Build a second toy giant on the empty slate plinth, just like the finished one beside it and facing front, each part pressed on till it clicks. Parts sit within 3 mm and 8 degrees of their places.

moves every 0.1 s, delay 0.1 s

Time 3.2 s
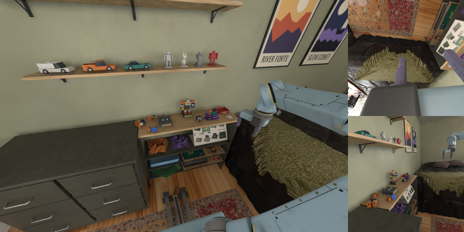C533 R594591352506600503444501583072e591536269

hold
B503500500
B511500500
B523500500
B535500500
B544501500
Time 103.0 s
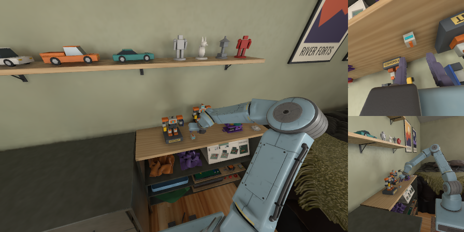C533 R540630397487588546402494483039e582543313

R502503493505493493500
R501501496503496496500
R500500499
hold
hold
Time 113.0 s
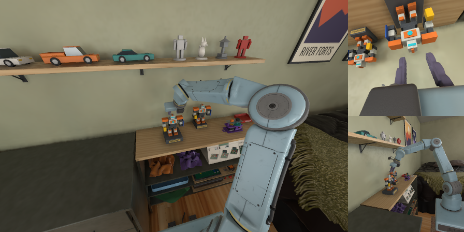C533 R505588394486586549404500473039e562531305

R509484466499500500500e505489463
R508488467e515496472
R508489467e526502480
R509489468e532506486
R508490473e527507490
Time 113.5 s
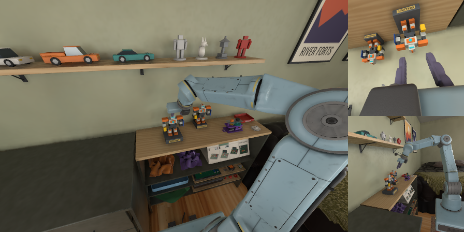C533 R511579374486586549404500473039e571529290

R505492480
R502496490
hold
hold
R501500500
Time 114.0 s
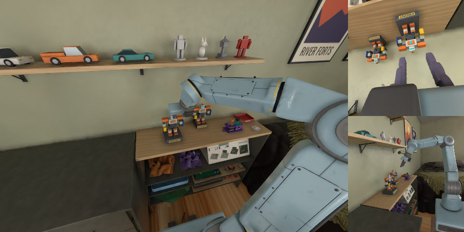C533 R511577370486586549404500473039e576530287

hold
hold
hold
hold
hold
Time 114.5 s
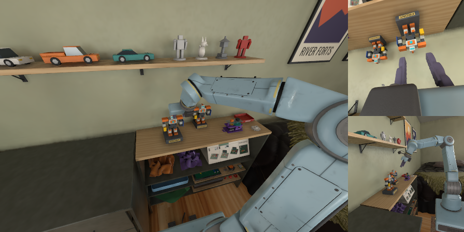C533 R512577370486586549404500473039e576530287

hold
hold
hold
hold
hold
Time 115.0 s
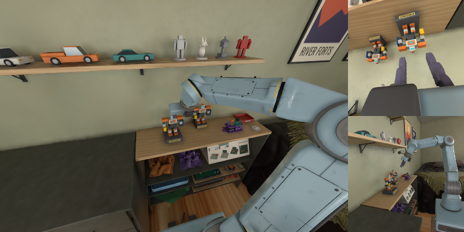C533 R512577370486586549404500473039e576530287

done
